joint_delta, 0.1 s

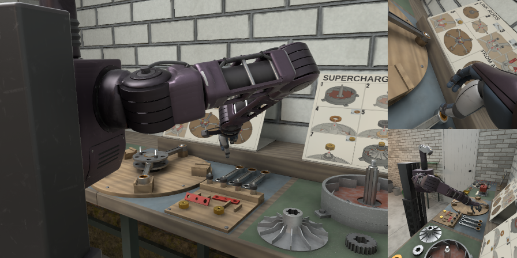R joints 108 49 -134 109 20 -32 84, 573 -176 82, 32 -2 -95, 88 39 29, 30, tips 13 18 105, 20 61 105, 6 61 105, -8 34 55, -18 33 50. Torso joints 634. Base. Camera -433 -420 384, 92 33 -22, 33 -94 -1

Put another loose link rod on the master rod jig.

R547543437476536642342501t500499500i500501500m500500500r500500500l500500500 T501
